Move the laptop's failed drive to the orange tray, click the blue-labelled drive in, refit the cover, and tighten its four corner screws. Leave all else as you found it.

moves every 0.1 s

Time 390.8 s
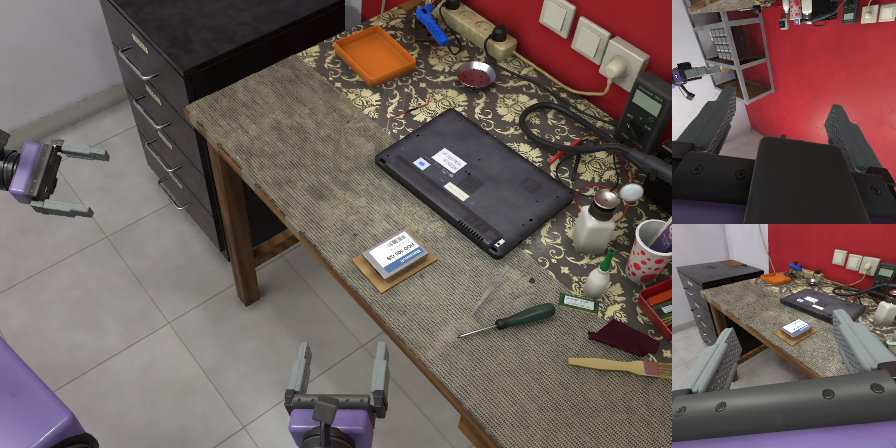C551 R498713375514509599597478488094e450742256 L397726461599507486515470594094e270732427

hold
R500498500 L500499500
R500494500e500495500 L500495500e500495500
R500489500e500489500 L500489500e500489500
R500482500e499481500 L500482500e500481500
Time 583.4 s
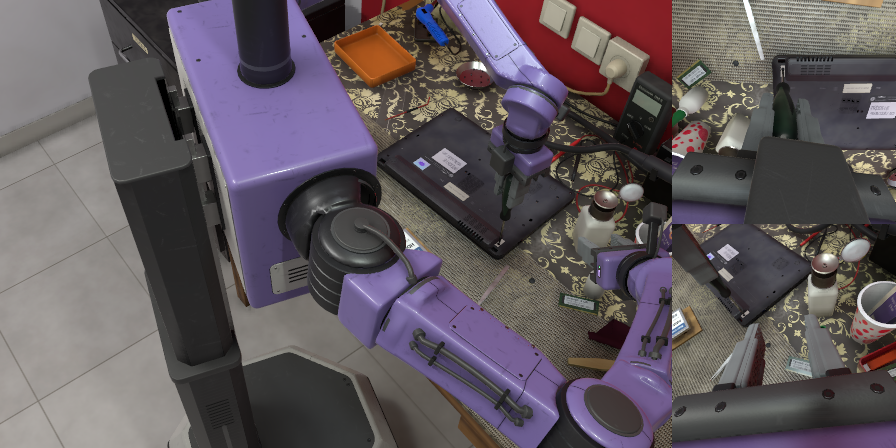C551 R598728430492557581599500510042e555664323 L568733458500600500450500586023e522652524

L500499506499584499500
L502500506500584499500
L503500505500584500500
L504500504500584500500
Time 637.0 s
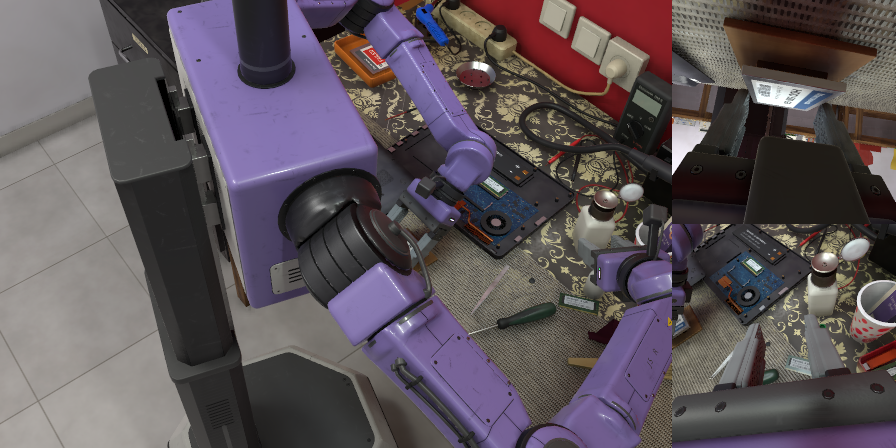C551 R598728429492557581599500510042e548685322 L520762451439567458557500418069e507687534

L502470508
L505462517501497500500
L513467531506482497500
L520479544511464493500
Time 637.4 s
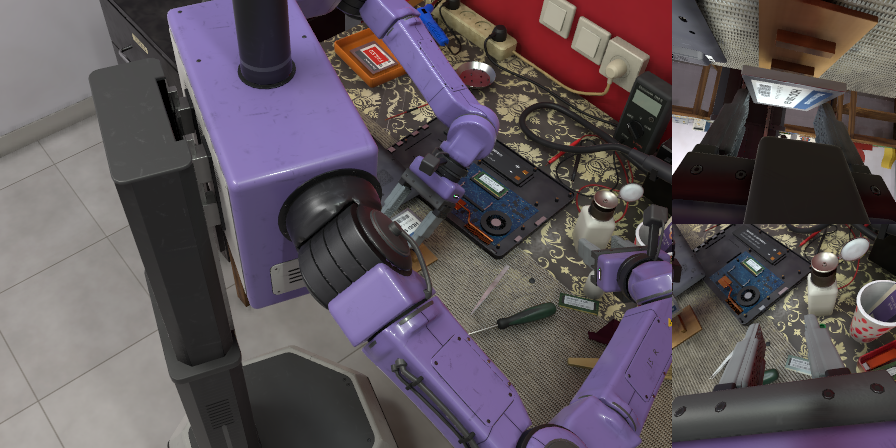C551 R598728429492557582599500510042e548685322 L522752457444570455564501423069e505682539

L527491558513449492500
L532497570512441492500
L535499577507437493500
L537499581503436494500
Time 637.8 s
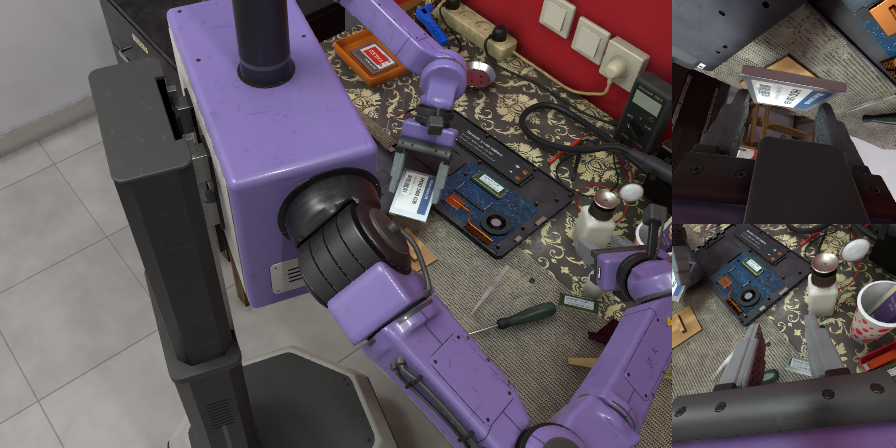C551 R598728429492557581599500511042e548685322 L531751475478579442594502466069e482676554

L537498583497436495500
L536497583492436496500
L534498579486438496500
L531502571483442495500
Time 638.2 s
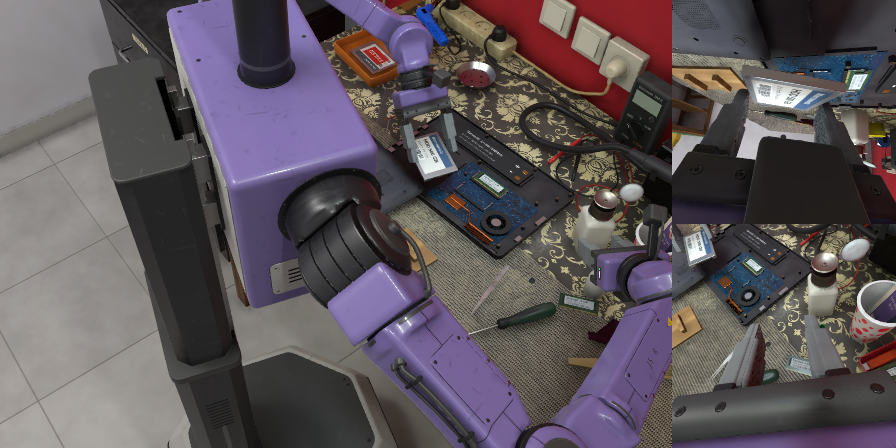C551 R598728429492557581599500510042e548685322 L543750502529573438591498540069e459671559

L524517557487457496500
L516531542
L509536525
L505532512499496499500
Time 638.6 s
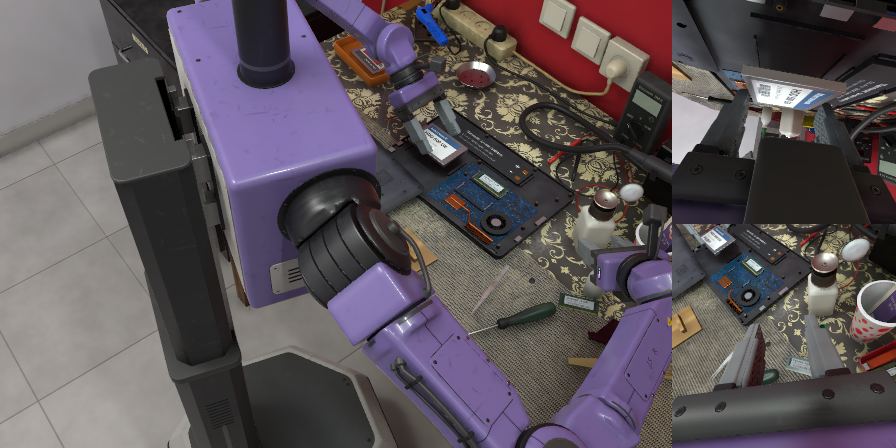C551 R598728429492557581599500510042e548684322 L548758515548567443576501565069e454672559

L502521504
hold
hold
hold
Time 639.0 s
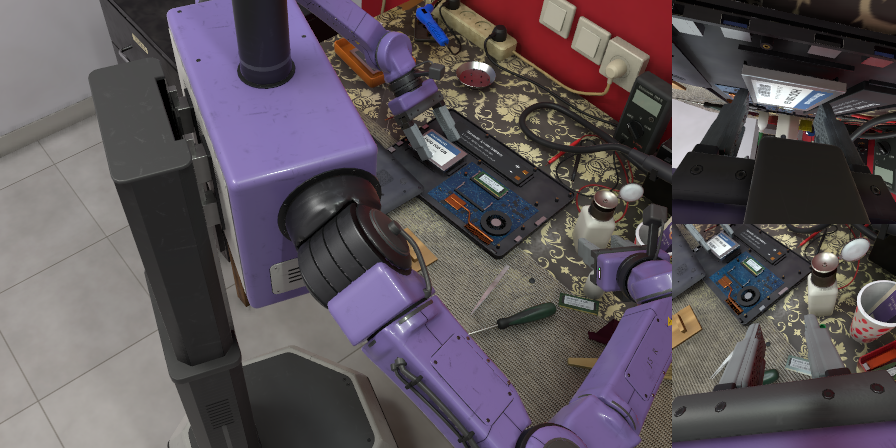C551 R598728429492557581599500510042e548684322 L548762516549566444575500566069e456675558

hold
L500502500
L499504500
L499505499
L499504499
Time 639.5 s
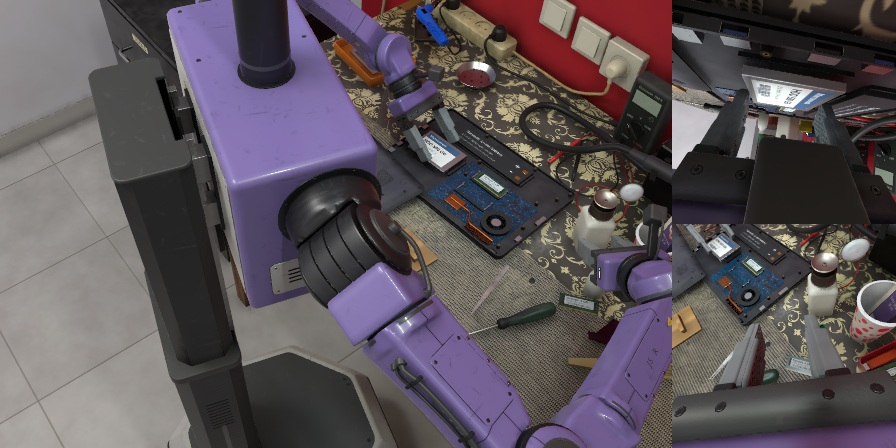C551 R598728429492557581599500510042e548685322 L548763516549566444575500566069e456675558

L500505500501500501500
L500505500
L500504500
L500502500500500500500
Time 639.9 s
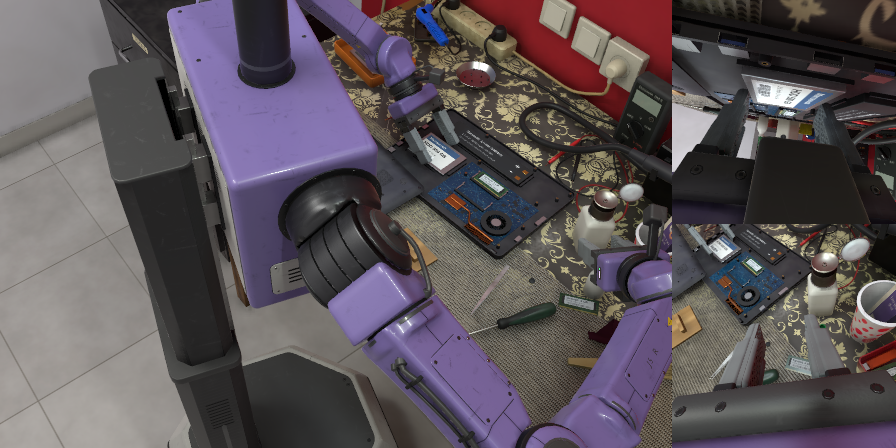C551 R598728429492557581599500510042e548685322 L548765515548567444575501566069e457676558

hold
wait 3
L500502500
L500504499
hold
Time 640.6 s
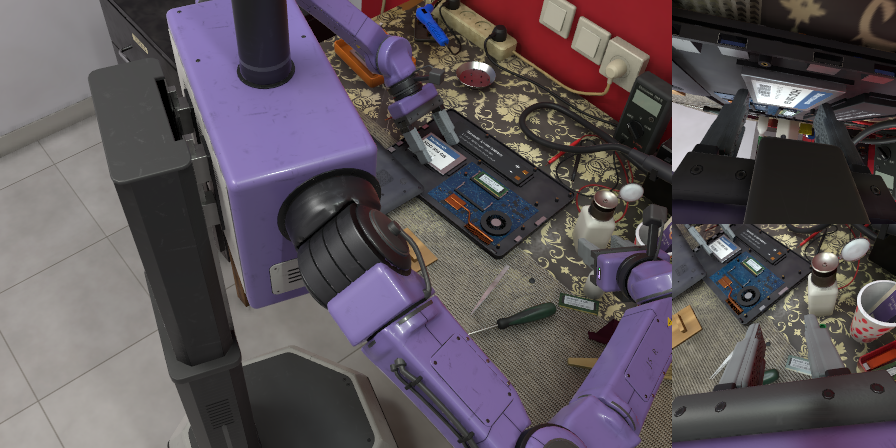C551 R598728429492557581599500510042e548684322 L548765515549567444575500566069e457676558

L500505499
L500506499
L500507499
hold
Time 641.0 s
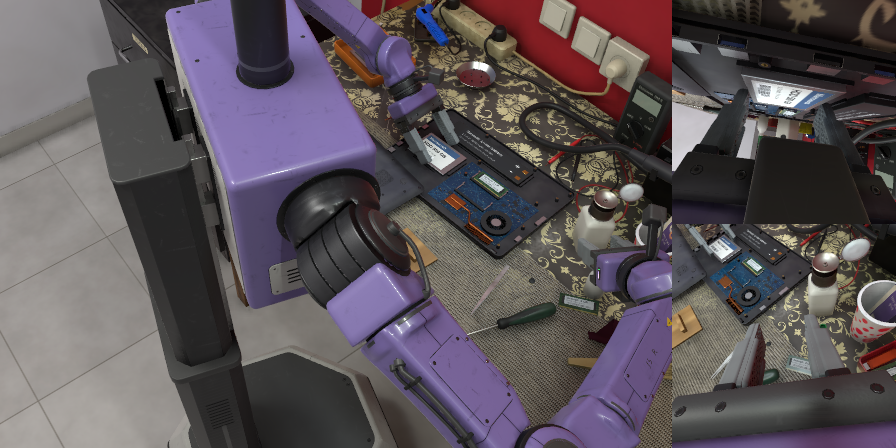C551 R598728429492557582599500510042e548684322 L548765515549567444575500566069e457676558

L501508499
hold
L501509499
hold
hold
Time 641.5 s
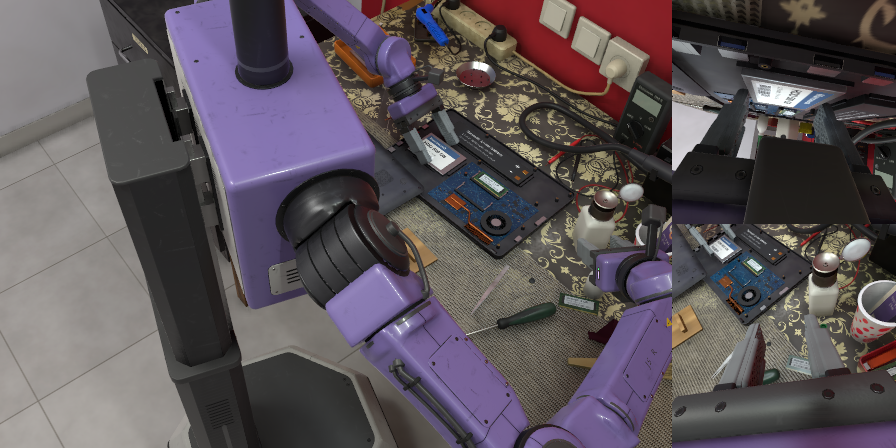C551 R598728429492557582599500511042e548685322 L548765515549566443575501566069e457676558

R502501501500500500528 L500506499501501501510
L499504500501500501508
L500499500500500500500
R497500502499500499500 L500496500
